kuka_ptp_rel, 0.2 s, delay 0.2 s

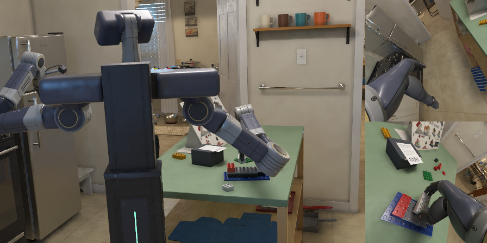R joints 95 54 -81 109 47 -72 15, 436 -407 890, 1 -1 -100, 99 -17 1, 57, tips 15 11 124, 24 83 125, 6 83 125, -10 43 56, -22 42 51. L joints 84 89 -48 105 87 -96 19, 413 378 1136, 0 0 -100, -100 0 0, 96, tips 15 12 123, 21 -106 124, 4 -106 125, -13 -107 122, -28 -104 102. Torso joints 549. Base. Camera -1358 -135 1426, 98 -1 -20, -2 -100 -5

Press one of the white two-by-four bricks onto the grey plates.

R: PTP_REL {A1 0.43, A2 -0.37, A3 -0.63, A4 -0.26, A5 0.08, A6 0.62, A7 -1.10}
R: GRIP(42.3)
L: PTP_REL {A1 0.05, A2 -0.02, A3 0.03, A4 0.02, A5 0.02, A6 -0.01, A7 -0.03}
